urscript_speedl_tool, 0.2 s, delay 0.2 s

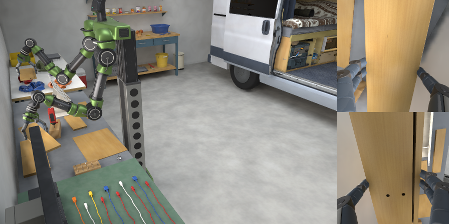R -1113 625 2046, 0 100 1, 89 0 46, 103, tips 0 -58 145, 12 61 147, -12 61 147. L -822 827 1438, 3 100 1, -71 3 -71, 103, tips 0 59 146, 12 -61 147, -12 -61 147. Base. Camera 1045, 0 43 90, 100 1 0

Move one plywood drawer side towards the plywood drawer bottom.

speedl(in_tool([0.003, 0.002, 0.000, 0.00, 0.00, 0.00]), a=5) # right
rq_move(77) # right
set_thumb([0.000, 0.000, 0.000]) # right
set_index([0.000, 0.000, 0.000]) # right
set_middle([0.000, 0.000, 0.000]) # right
speedl(in_tool([-0.001, -0.003, -0.001, 0.00, 0.00, 0.00]), a=5) # left
rq_move(77) # left
set_thumb([0.000, 0.000, 0.000]) # left
set_index([0.000, 0.000, 0.000]) # left
set_middle([0.000, 0.000, 0.000]) # left
set_base([0.064, -0.240, -0.55])
